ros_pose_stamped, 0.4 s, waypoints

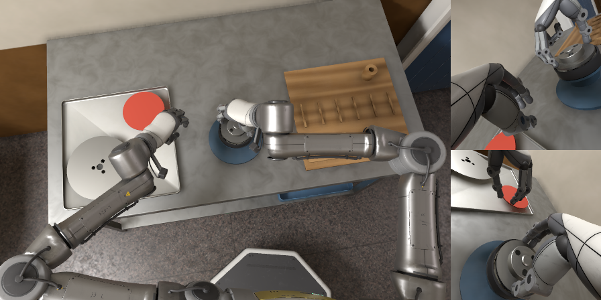R 589 189 117, 1 0 -100, 52 85 1, 75, tips 11 5 134, 25 96 136, 7 97 136, -11 43 68. L 571 359 114, 30 -16 -94, -84 43 -34, 22, tips 15 -32 134, 25 -70 136, 6 -69 136, -11 -70 131. Base. Camera 198 177 1138, 29 4 -95, 7 -100 -2
right_pose: {position: {x: 0.5892, y: 0.1890, z: 0.1172}, orientation: {x: 0.272, y: 0.962, z: 0.004, w: 0.005}}
right_gripper: {position: 0.0746}
right_thumb: {thumb_x: 0.0112, thumb_y: 0.0054, thumb_z: 0.1336}
right_index: {index_x: 0.0255, index_y: 0.0955, index_z: 0.1356}
right_middle: {middle_x: 0.0073, middle_y: 0.0968, middle_z: 0.1357}
right_ring: {ring_x: -0.0108, ring_y: 0.0432, ring_z: 0.0676}
left_pose: {position: {x: 0.5710, y: 0.3592, z: 0.1135}, orientation: {x: -0.513, y: 0.841, z: -0.149, w: 0.091}}
left_gripper: {position: 0.0217}
left_thumb: {thumb_x: 0.0154, thumb_y: -0.0316, thumb_z: 0.1343}
left_index: {index_x: 0.0247, index_y: -0.0696, index_z: 0.1356}
left_middle: {middle_x: 0.0064, middle_y: -0.0693, middle_z: 0.1356}
left_ring: {ring_x: -0.0112, ring_y: -0.0704, ring_z: 0.1313}
base: {forward: 0.0000, left: 0.0000, turn_left: 0.000}

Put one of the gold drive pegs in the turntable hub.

right_pose: {position: {x: 0.5888, y: 0.1864, z: 0.1345}, orientation: {x: 0.272, y: 0.962, z: 0.004, w: 0.005}}
right_gripper: {position: 0.0736}
right_thumb: {thumb_x: 0.0112, thumb_y: 0.0063, thumb_z: 0.1336}
right_index: {index_x: 0.0254, index_y: 0.0960, index_z: 0.1356}
right_middle: {middle_x: 0.0073, middle_y: 0.0961, middle_z: 0.1357}
right_ring: {ring_x: -0.0108, ring_y: 0.0434, ring_z: 0.0706}
left_pose: {position: {x: 0.5710, y: 0.3592, z: 0.1136}, orientation: {x: -0.513, y: 0.841, z: -0.148, w: 0.091}}
left_thumb: {thumb_x: 0.0150, thumb_y: -0.0314, thumb_z: 0.1343}
left_index: {index_x: 0.0248, index_y: -0.0690, index_z: 0.1357}
left_middle: {middle_x: 0.0064, middle_y: -0.0695, middle_z: 0.1357}
left_ring: {ring_x: -0.0113, ring_y: -0.0705, ring_z: 0.1313}
